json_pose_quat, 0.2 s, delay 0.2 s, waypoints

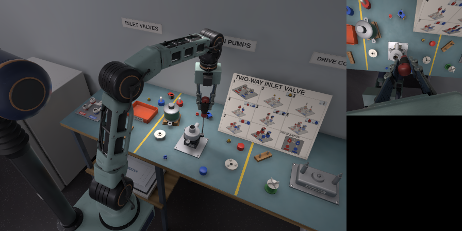R 492 -140 248, 1 0 -100, 35 -94 0, 31. Base. Camera -224 -368 868, 65 35 -68, 45 -89 -2
{"arm": {"position": [0.492, -0.140, 0.248], "rotation": [0.002, 0.984, 0.179, 0.003], "gripper": 0.031}, "base": [0.000, 0.000, 0.000]}

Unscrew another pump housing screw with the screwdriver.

{"arm": {"position": [0.493, -0.142, 0.248], "rotation": [0.003, 0.993, -0.115, 0.003], "gripper": 0.000}, "base": [0.000, -0.001, 0.000]}
